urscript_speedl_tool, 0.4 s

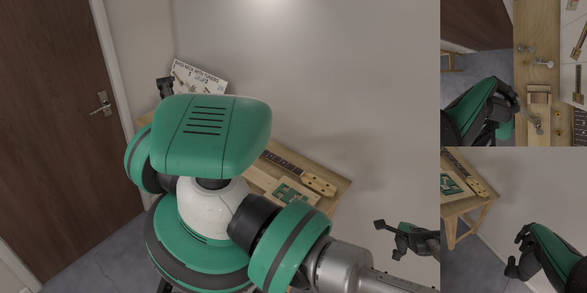R 525 821 482, 0 100 0, 49 0 87, 18, tips 17 24 106, 17 70 108, 7 43 74, -10 41 66, -21 39 59. L -196 871 1203, 65 75 -8, 75 -66 -9, 0, tips 15 -39 123, 23 -53 125, 7 -54 125, -10 -43 55, -22 -42 51. Base. Camera 1890, 0 65 76, 100 0 0

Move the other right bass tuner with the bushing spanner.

speedl(in_tool([0.000, 0.000, 0.000, 0.00, 0.00, 0.00]), a=5) # right
rq_move(207) # right
set_thumb([0.000, 0.000, 0.000]) # right
set_index([0.000, 0.000, 0.000]) # right
set_middle([0.000, 0.000, 0.000]) # right
set_ring([0.000, 0.000, 0.000]) # right
set_little([0.000, 0.000, 0.000]) # right
speedl(in_tool([-0.022, -0.043, 0.007, -0.24, 0.09, -0.09]), a=5) # left
rq_move(255) # left
set_thumb([0.000, 0.000, 0.000]) # left
set_index([0.000, 0.000, 0.000]) # left
set_middle([0.000, 0.000, 0.000]) # left
set_ring([0.000, 0.000, 0.000]) # left
set_little([0.000, 0.000, 0.000]) # left
set_base([0.000, 0.000, 0.000])
